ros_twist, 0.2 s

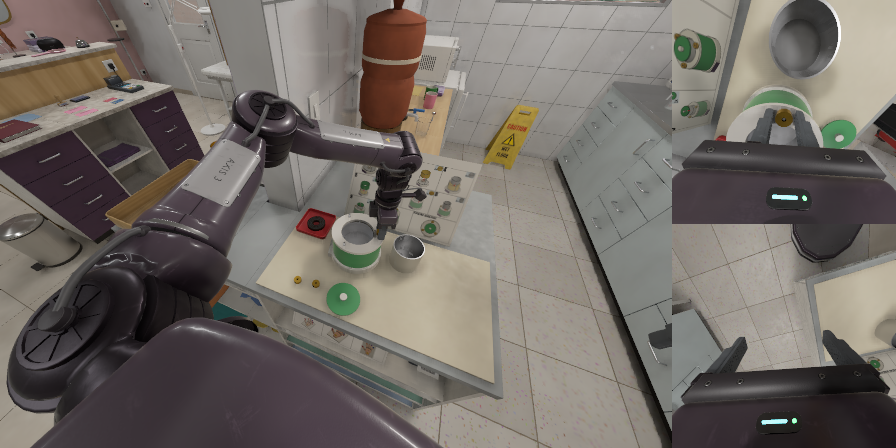R 459 -354 336, 0 0 -100, 0 100 0, 110. L 581 180 144, 0 0 -100, -85 -53 0, 31. Base. Head 34 48. Camera 123 42 690, 55 37 -74, 55 -83 0

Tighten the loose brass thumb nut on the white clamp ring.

right_twist: {linear: {x: 0.000, y: 0.000, z: 0.000}, angular: {x: 0.00, y: 0.00, z: 0.00}}
right_gripper: {position: 0.110}
left_twist: {linear: {x: -0.003, y: 0.001, z: -0.002}, angular: {x: 0.01, y: 0.01, z: 2.23}}
left_gripper: {position: 0.031}
cmd_vel: {linear: {x: 0.000, y: 0.000}, angular: {z: 0.00}}
head: {pan: 0.00, tilt: 0.00}
